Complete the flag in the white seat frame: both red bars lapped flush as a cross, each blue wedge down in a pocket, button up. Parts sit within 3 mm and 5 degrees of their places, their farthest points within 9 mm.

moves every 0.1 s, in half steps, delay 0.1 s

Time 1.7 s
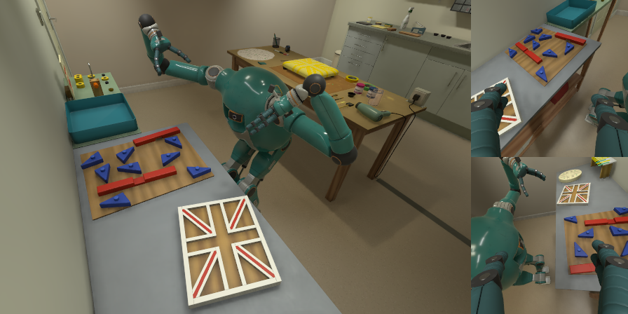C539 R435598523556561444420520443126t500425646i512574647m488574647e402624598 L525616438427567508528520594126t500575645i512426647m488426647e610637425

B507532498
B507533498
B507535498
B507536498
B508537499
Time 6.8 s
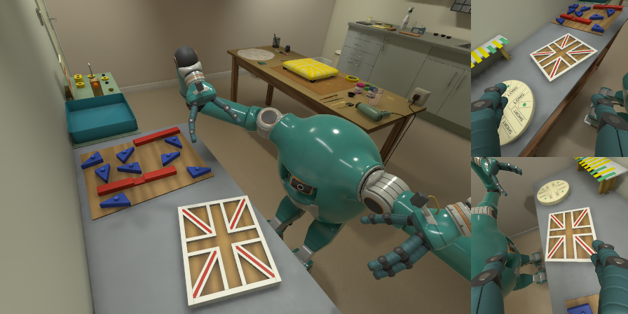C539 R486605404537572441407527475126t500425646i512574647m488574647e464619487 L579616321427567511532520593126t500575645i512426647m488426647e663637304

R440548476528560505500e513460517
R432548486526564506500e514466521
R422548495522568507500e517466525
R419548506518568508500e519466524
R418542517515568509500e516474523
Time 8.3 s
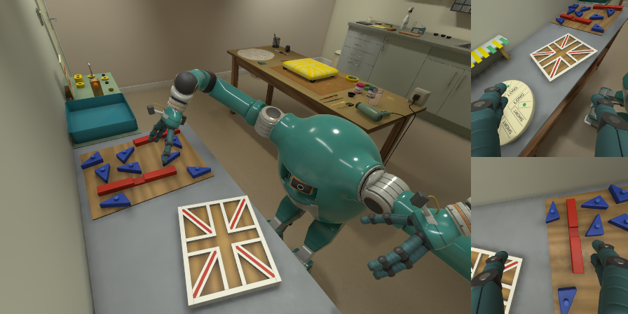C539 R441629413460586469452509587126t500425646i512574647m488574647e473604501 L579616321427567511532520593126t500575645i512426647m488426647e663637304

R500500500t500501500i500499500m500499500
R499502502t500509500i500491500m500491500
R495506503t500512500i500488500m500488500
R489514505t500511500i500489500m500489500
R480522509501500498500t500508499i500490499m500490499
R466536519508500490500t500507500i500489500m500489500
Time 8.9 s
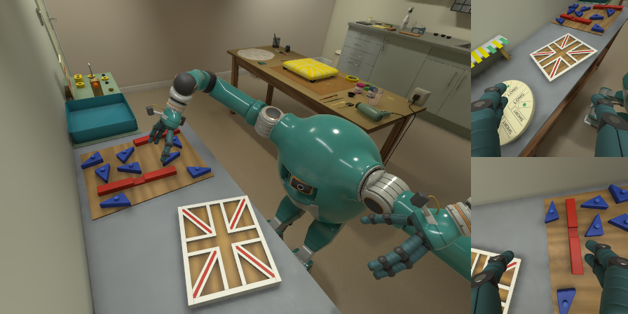C539 R439631414460586469452509587107t500437646i512561647m488561647e474605502 L579616321427567511532520593126t500575645i512426647m488426647e663637304

R455548524516500481500t500506500i500489500m500489500
R454550520526500471500t500506500i500488500m500488500
R457550517530500463500t500507500i500489500m500489500
R455562518526500466500t500508500i500489500m500489500
R452578523522500474500t500508500i500488500m500488500
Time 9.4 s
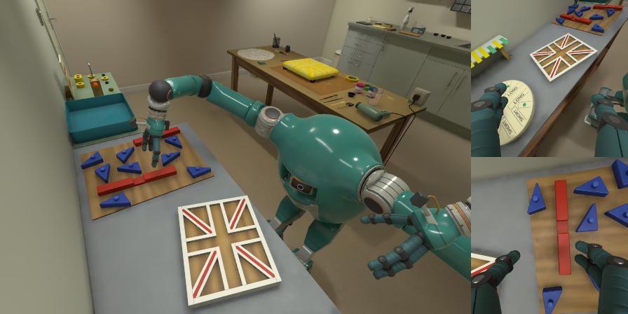C539 R428644420483598487453503588081t500447646i512545647m488544647e467609491 L579616321427567511532520593126t500575645i512426647m488426647e663637304

R462582520517500477500t500509500i500489500m500489500e483520465
R474574513513500480500t500509500i500495500m500495500
R487552505507500488500t500509500i500496500m500496500
R494534501t500510500
R498516500t500503499i500495499m500495499
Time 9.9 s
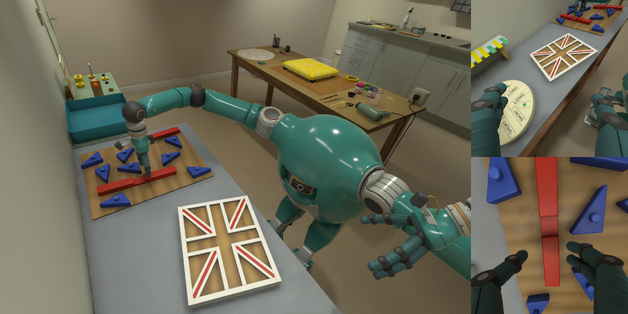C539 R421663424501600500453501588057t500460646i512534647m488534647e463614485 L579616321427567511532520593126t500575645i512426647m488426647e663637304

Rt500514497i500487497m500487497
Rt500503500i500498500m500498500
Rt500514498i500493499m500493499
Rt500497501i500507501m500507501
hold
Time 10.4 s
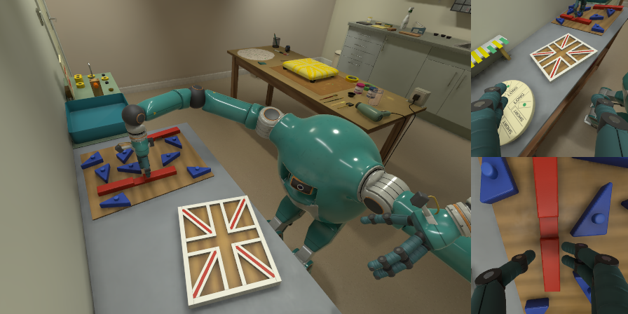C539 R421664424500600500453500588036t500473644i512526646m488526646e463614485 L579616321427567511532520593126t500575645i512426647m488426647e663637304

Ri500506501m500506501
hold
R500502500
R500520500502500500500
R500538502t500504500i500496500m500496500
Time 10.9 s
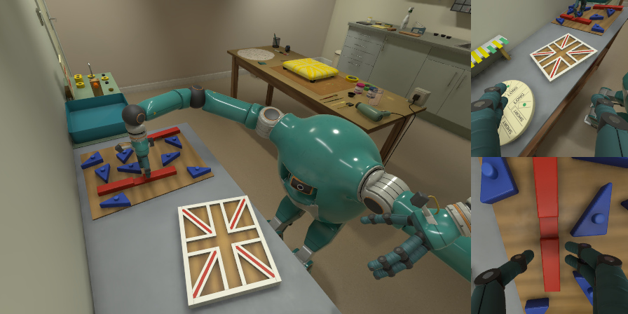C539 R421664424500600499453500588048t500467645i512532647m488532647e463615485 L579616321427567511532520593126t500575645i512426647m488426647e663637304

R500540500t500505500i500495500m500495500
R500528500i500495500m500495500
R500516500t500505500i500495500m500495500
Rt500505500i500495500m500495500
Ri500495500m500495500
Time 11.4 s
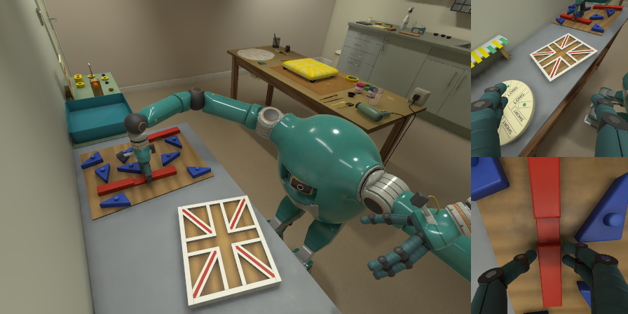C539 R421672424500600500453500588036t500473645i512526647m488526647e463617485 L579616321427567511532520593126t500575645i512426647m488426647e663638304

Rt500500501i500499500m500499500
Rt500513496i500491497m500491497
R500502500t500526489i500481493m500481493
Rt500535482i500474489m500474489
Rt500533484
Ri500473490m500473490
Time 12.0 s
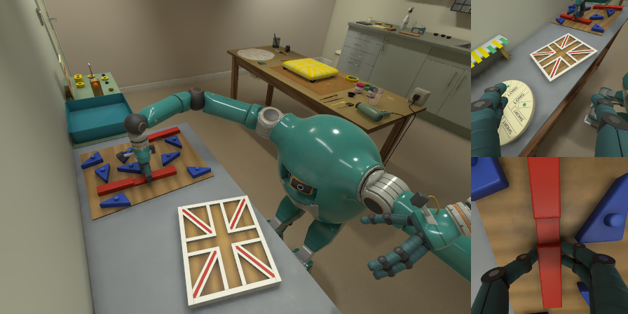C539 R421672424500600500453500588030t500476645i512524646m488524646e463617485 L579616321427567511532520593126t500575645i512426647m488426647e663638304

R500496500t500532484
R500488500
R503470497
R512450491
R538430470498494499500
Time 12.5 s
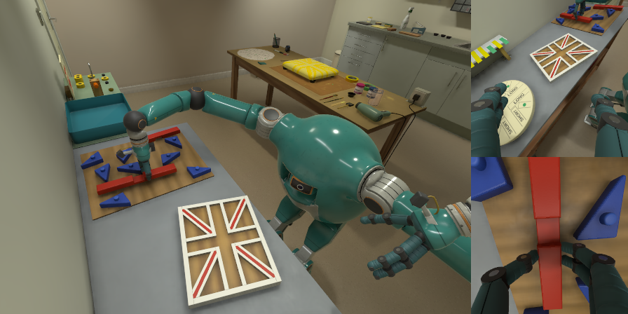C539 R422666423500600500453500588030t500476644i512524646m488524646e463615485 L579616321427567511532520593126t500575645i512426647m488426647e663638304

R563420449495484497500
R583434435498468500500
R589458430503454503500
R593478427510446508500e490488447
R592488425514444513500e491486434
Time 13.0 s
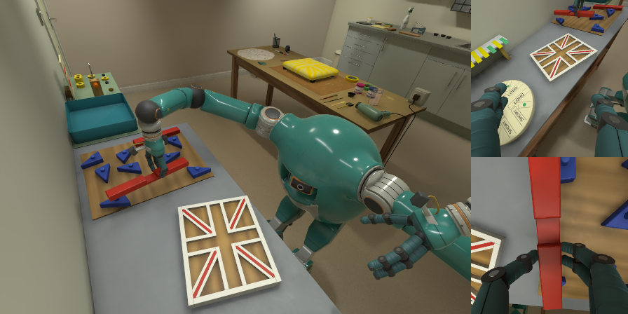C539 R443652406498600502427497569030t500477644i512524646m488524646e462611476 L579616321427567511532520593126t500575645i512426647m488426647e663637304

R591494427512444515500e495484431
R591498427511444518500e500476428
R591498427509444518500e504470429
R591502429506444515500e510466427
R591504429501444506500e512474433
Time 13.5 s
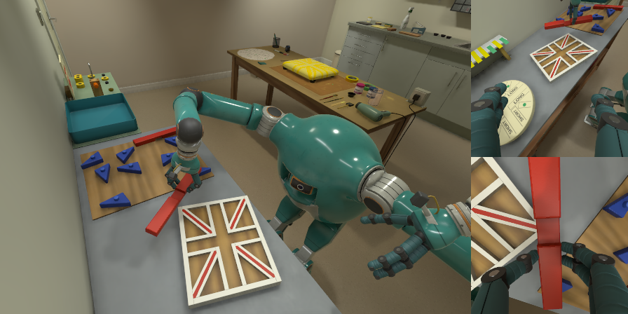C539 R468651387479598505405478521030t500476644i512524646m488524646e462604456 L579616321427567511532520593126t500575645i512426647m488426647e663637304

R589508430499444494500
R587514430499446480500
R583522431501454471500
R573536438503468472500
R559544450503482479500
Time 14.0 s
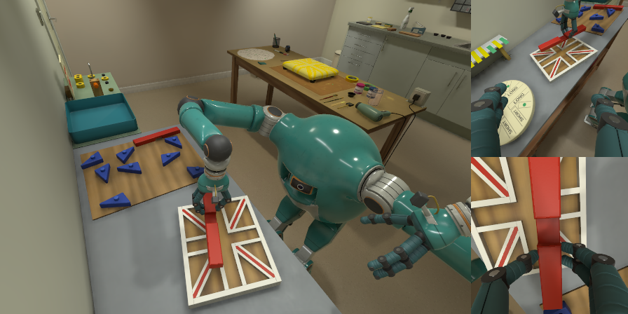C539 R491656369495600500403495478030t500477644i512524646m488524646e465607437 L579616321427567511532520593126t500575645i512426647m488426647e663637304

R538544470501492487500
R515534488
R503518497
hold
hold
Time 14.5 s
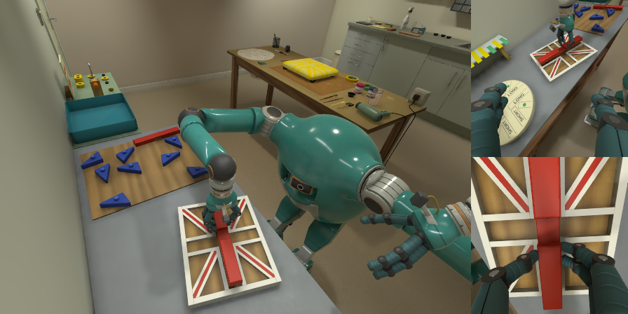C539 R496664364500600500403500474030t500477644i512524646m488524646e466612432 L579616321427567511532520593126t500575645i512426647m488426647e663637304

hold
hold
R500506502496500501500
R500512502
R500512502
R500510500498500500500
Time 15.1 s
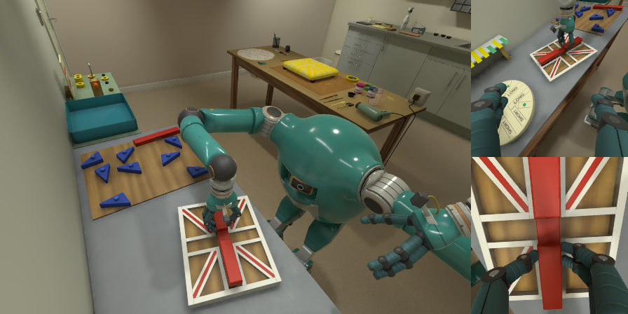C539 R496666365500600499403500474030t500477644i512524646m488524646e465613433 L579616321427567511532520593126t500575645i512426647m488426647e663637304

R500512500
R500514500
R500510500
hold
R500502500
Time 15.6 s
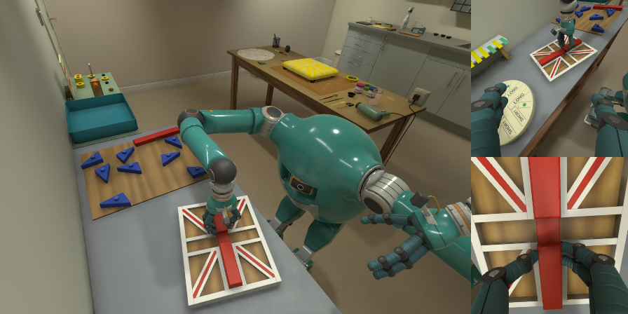C539 R496668365500600498403499474030t500477644i512524646m488524646e465615434 L579616321427567511532520593126t500575645i512426647m488426647e663637304

hold
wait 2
R500500500t500517494i500485496m500486496
R500502500t500499500i500499500m500499500
Rt500498500i500501500m500501500
Rt500498500i500503500m500503500
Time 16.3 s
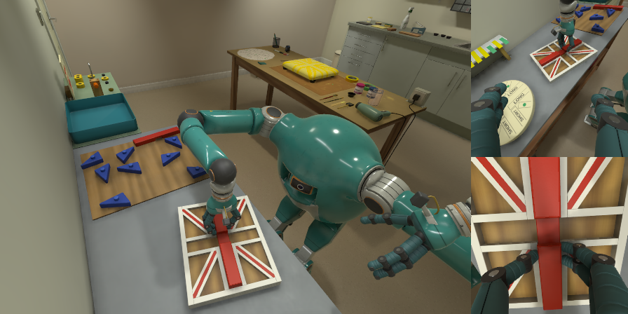C539 R496669365500600498403499474033t500474645i512524647m488524647e465615434 L579616321427567511532520593126t500575645i512426647m488426647e663637304

Rt500498500i500504500m500504500
Rt500494500i500507500m500507500
Rm500505500
Ri500504500
R500496500
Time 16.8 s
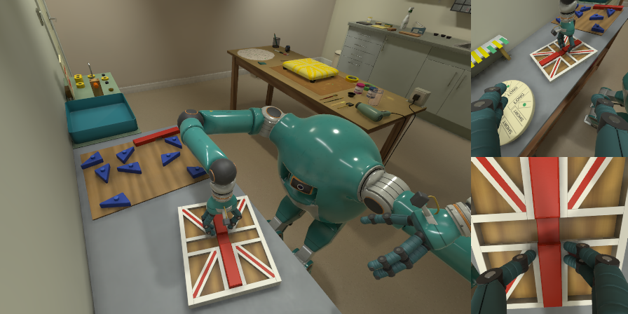C539 R496669365500600498403499474046t500468645i512531647m488531647e465615434 L579616321427567511532520593126t500575645i512426647m488426647e663637304

R498492500m500501500e500486502
R496476507t500499501e500482508
R489458515e500476515
R473444538489502507500
R451442568475504515500
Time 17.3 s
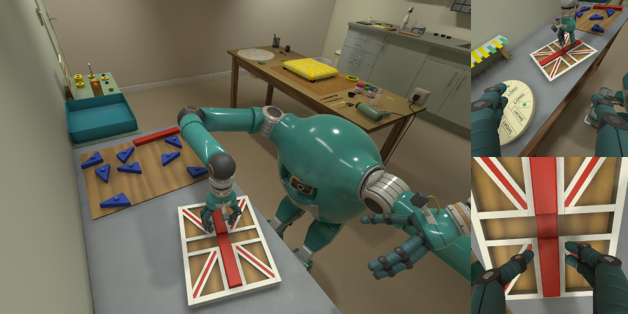C539 R494662367499600497403498474048t500467646i512532647m488532647e464610440 L579616321427567511532520593126t500575645i512426647m488426647e663637305

R439454586460510521500
R436472589451516525500
R436486589450520523500
R433492594453524516500
R428496599467528507500
